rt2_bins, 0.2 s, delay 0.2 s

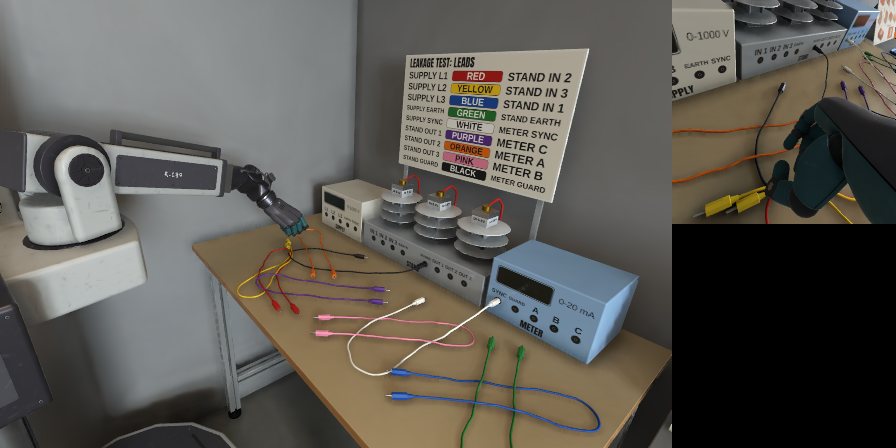R 627 38 74, 35 17 -92, 29 -96 -7, 3, tips 17 32 104, 18 63 105, 6 36 87, -9 32 78, -18 32 70. Base. Camera -103 -795 557, 69 62 -38, 67 -74 1

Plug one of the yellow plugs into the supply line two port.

0 128 127 128 128 128 128 248 128 128 128 128 128 128 128 128 128 128 128 128 128 128 128 128 128 128
